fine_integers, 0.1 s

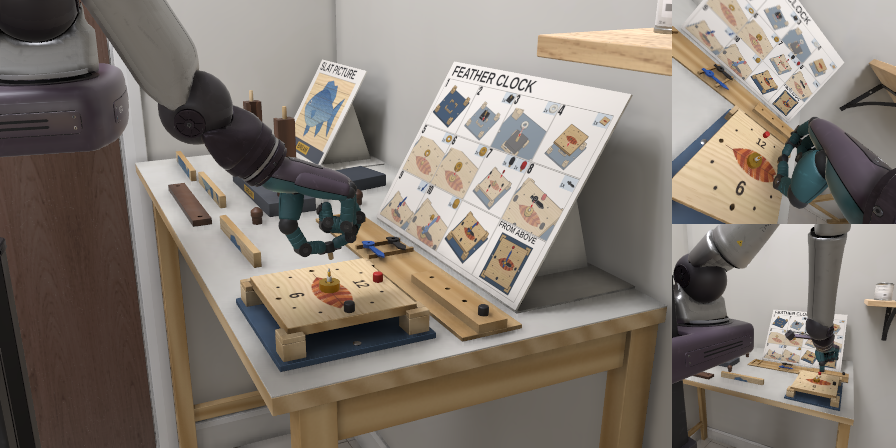R 393 -221 98, 18 -8 -98, 97 17 17, 2, tips 17 34 106, 18 57 108, 7 45 63, -10 43 56, -22 41 51. Base. Camera 240 -1010 410, 19 93 -32, 98 -20 -2
39329,-22072,9758,19108,22507,876,203,1736,3405,10607,1842,5679,10818,668,4537,6269,-1009,4255,5606,-2190,4133,5106,0,0,0

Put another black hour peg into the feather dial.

34619,-21647,7596,19784,23502,405,0,1763,3993,10310,2041,4979,10418,668,4541,6256,-1020,4277,5577,-2117,4131,5170,5,3,0
